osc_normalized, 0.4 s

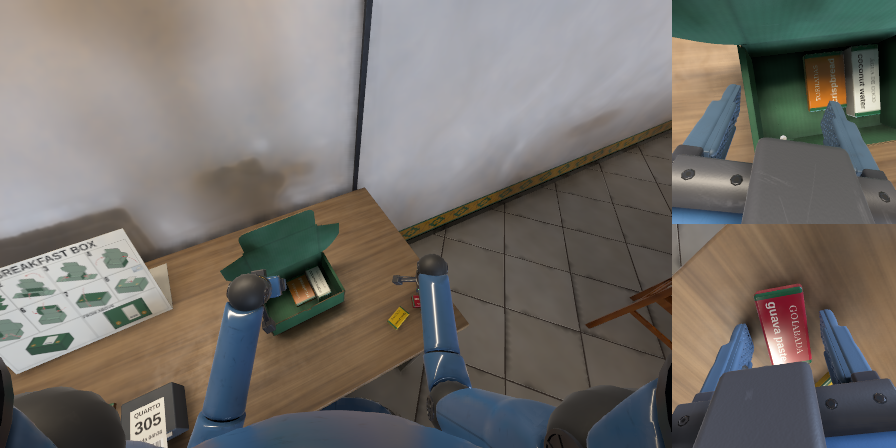R 460 -289 16, 0 -14 -99, -100 -1 0, 64. L 439 192 167, 47 7 -88, 17 -98 2, 78. Base. Camera 105 0 880, 62 0 -79, 0 -100 0

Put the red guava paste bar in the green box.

[0.001, -0.001, -0.003, 0.000, 0.000, 0.000, 0.48, 0.000, 0.000, 0.000, 0.000, 0.000, 0.000, -0.65, 0.000, 0.000, 0.000]
